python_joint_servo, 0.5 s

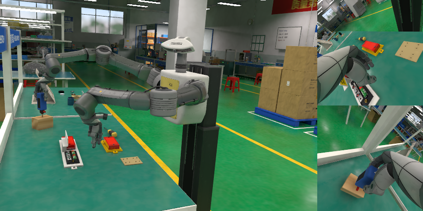R joints 102 62 -112 58 -94 69 -101, 767 -472 191, 0 3 -100, 48 -88 -2, 51, tips 13 17 134, 26 83 136, 7 84 136, -11 75 131. L joints 77 58 -71 101 125 -70 -68, 576 148 95, 0 0 -100, 50 87 0, 28, tips 15 -28 135, 25 -73 135, 7 -73 135, -11 -43 71. Torso joints 640. Base. Camera 882 1393 568, -44 -87 -21, -90 43 6
right.servo_j([1.782, 1.090, -1.959, 1.004, -1.632, 1.209, -1.768])
right.gripper.move(0.051)
right.move_thumb(0.013, 0.017, 0.134)
right.move_index(0.026, 0.083, 0.136)
right.move_middle(0.007, 0.084, 0.136)
right.move_ring(-0.011, 0.075, 0.131)
left.servo_j([1.344, 1.015, -1.245, 1.769, 2.183, -1.229, -1.187])
left.gripper.move(0.028)
left.move_thumb(0.015, -0.028, 0.135)
left.move_index(0.025, -0.073, 0.135)
left.move_middle(0.007, -0.073, 0.135)
left.move_ring(-0.011, -0.043, 0.071)
torso.move(0.640)
base.move(0.000, 0.000, 0.000)

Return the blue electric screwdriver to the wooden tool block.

right.servo_j([1.947, 1.180, -1.944, 1.162, -1.641, 1.366, -1.745])
right.gripper.move(0.070)
right.move_thumb(0.012, 0.008, 0.134)
right.move_index(0.025, 0.094, 0.136)
right.move_middle(0.007, 0.094, 0.135)
right.move_ring(-0.011, 0.094, 0.132)
left.move_index(0.025, -0.072, 0.135)
